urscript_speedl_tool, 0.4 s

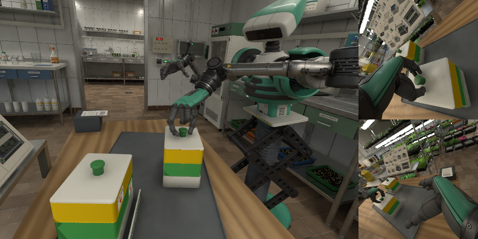R -11 111 941, 19 48 -85, -97 -4 -24, 96, tips 15 -12 123, 21 106 124, 4 106 125, -13 107 122, -28 104 102. L 26 234 542, 1 98 -21, 88 9 47, 35, tips 14 -23 124, 23 -73 125, 6 -73 125, -10 -42 59, -22 -41 53. Camera 388, 2 34 94, 100 -6 0

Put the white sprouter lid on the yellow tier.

speedl(in_tool([0.000, 0.000, 0.000, 0.00, 0.00, 0.00]), a=5) # right
rq_move(0) # right
set_thumb([0.000, 0.000, 0.000]) # right
set_index([0.000, 0.000, 0.000]) # right
set_middle([0.000, 0.000, 0.000]) # right
set_ring([0.000, 0.000, 0.000]) # right
set_little([0.000, 0.000, 0.000]) # right
speedl(in_tool([-0.008, 0.002, -0.028, 0.00, 0.00, 0.00]), a=5) # left
rq_move(139) # left
set_thumb([0.001, 0.004, 0.000]) # left
set_index([0.000, 0.000, 0.000]) # left
set_middle([0.000, 0.000, 0.000]) # left
set_ring([0.000, 0.001, 0.008]) # left
set_little([0.000, 0.001, 0.007]) # left
